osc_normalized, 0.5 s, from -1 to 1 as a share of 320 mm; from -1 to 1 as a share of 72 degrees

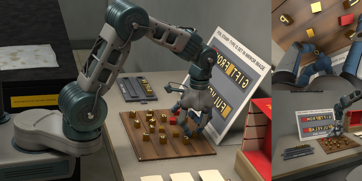R 555 -53 26, 0 0 -100, 98 20 0, 16, tips 0 -17 158, 125 0 137, 0 17 158, 24 0 98. Base. Camera -18 -1222 758, 27 87 -42, 96 -28 5

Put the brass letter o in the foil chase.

[0.000, 0.004, 0.071, 0.000, 0.000, 0.000, 0.99, 0.000, 0.000, 0.000, 0.000, 0.000, 0.000, 0.000, 0.000, 0.000, 0.000, 0.000, 0.000, 0.000, 0.000, 0.000]
